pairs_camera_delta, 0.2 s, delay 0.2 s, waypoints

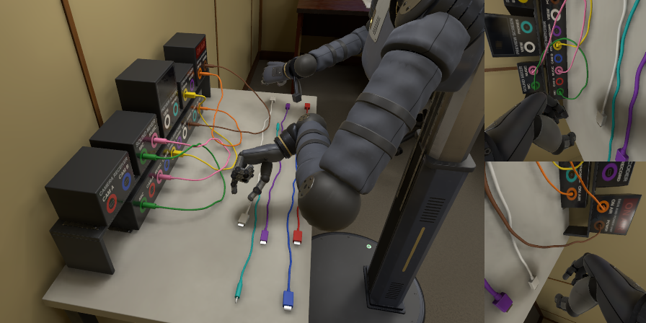R 118 -298 1332, 10 3 100, -99 -7 10, 18, tips 15 24 124, 15 70 125, 6 44 74, -10 40 66, -22 39 59. L 2 74 848, -38 92 -13, 87 30 -40, 17, tips 15 -24 124, 15 -69 125, 7 -43 74, -10 -40 66, -21 -39 60. Base. Camera 673, 0 -79 -61

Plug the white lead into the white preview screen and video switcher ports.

R: position x=+0 y=+17 z=+24 rotation rx=+0.0 ry=+3.0 rz=+2.1 grip=-1 thumb thumb_x=+0 thumb_y=+1 thumb_z=+0 index index_x=+0 index_y=+0 index_z=+0 middle middle_x=+0 middle_y=+0 middle_z=+0 ring ring_x=+0 ring_y=+1 ring_z=-1 little little_x=+0 little_y=+0 little_z=+0 | L: position x=+8 y=+20 z=+26 rotation rx=-0.7 ry=-9.3 rz=-6.7 grip=+1 thumb thumb_x=+0 thumb_y=+0 thumb_z=+0 index index_x=+0 index_y=+0 index_z=+1 middle middle_x=+0 middle_y=+0 middle_z=+0 ring ring_x=+0 ring_y=+0 ring_z=+0 little little_x=+0 little_y=-1 little_z=-1 | base forward=+0 left=+0 turn_left=+0.0
